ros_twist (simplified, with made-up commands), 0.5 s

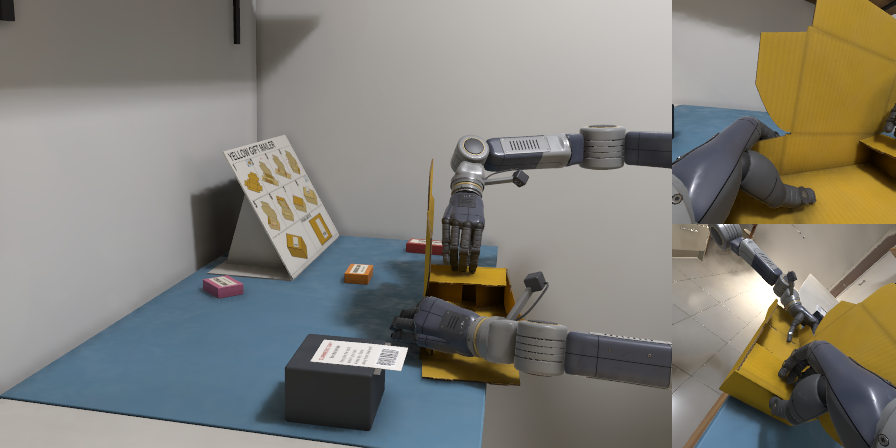R 594 -103 896, 2 14 -99, 1 99 14, 27, tips 16 25 125, 20 68 123, 3 67 122, -12 64 121, -28 90 109. L 661 110 847, 32 -80 -51, -89 -7 -46, 44, tips 28 1 124, 21 -61 128, 4 -55 117, -12 -85 122, -27 -87 109. Base. Camera 609 1221 1253, 18 -96 -21, -98 -18 1

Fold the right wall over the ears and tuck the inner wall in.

right_twist: {linear: {x: -0.002, y: 0.003, z: -0.007}, angular: {x: -0.10, y: 0.00, z: 0.00}}
right_gripper: {position: 0.030}
right_thumb: {thumb_x: -0.001, thumb_y: -0.003, thumb_z: 0.000}
right_index: {index_x: 0.000, index_y: 0.000, index_z: 0.000}
right_middle: {middle_x: 0.000, middle_y: -0.006, middle_z: 0.000}
right_ring: {ring_x: 0.000, ring_y: -0.011, ring_z: 0.000}
right_little: {little_x: 0.000, little_y: 0.000, little_z: 0.000}
left_twist: {linear: {x: 0.000, y: 0.001, z: 0.000}, angular: {x: 0.00, y: 0.00, z: 0.00}}
left_gripper: {position: 0.029}
left_thumb: {thumb_x: 0.000, thumb_y: 0.000, thumb_z: 0.000}
left_index: {index_x: 0.000, index_y: 0.000, index_z: 0.000}
left_middle: {middle_x: 0.000, middle_y: 0.000, middle_z: 0.000}
left_ring: {ring_x: 0.000, ring_y: 0.000, ring_z: 0.000}
left_little: {little_x: 0.000, little_y: 0.000, little_z: 0.000}
cmd_vel: {linear: {x: 0.000, y: 0.000}, angular: {z: 0.000}}
